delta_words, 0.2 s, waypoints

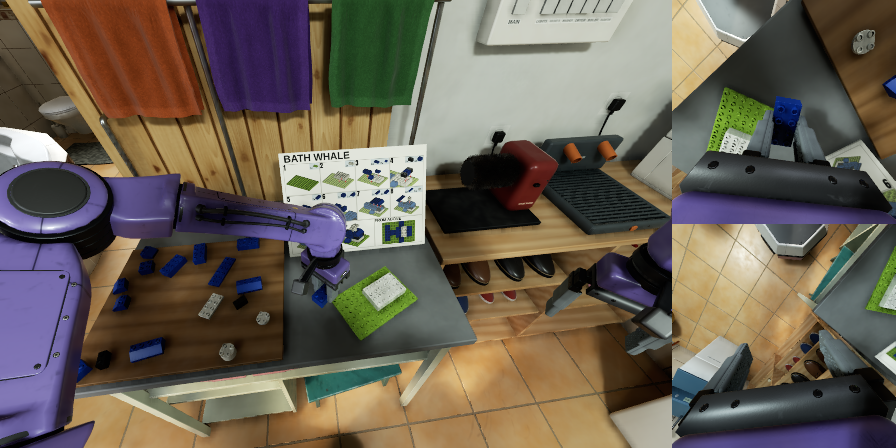R 397 402 189, 0 100 0, -82 0 57, 94. L -24 547 338, -1 100 -1, -77 0 63, 30. Base. Camera 639, 0 70 71, 100 0 0

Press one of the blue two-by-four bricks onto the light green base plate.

R right 0 L right 80 down 22 near 1 cw 16 close 30 B500500500
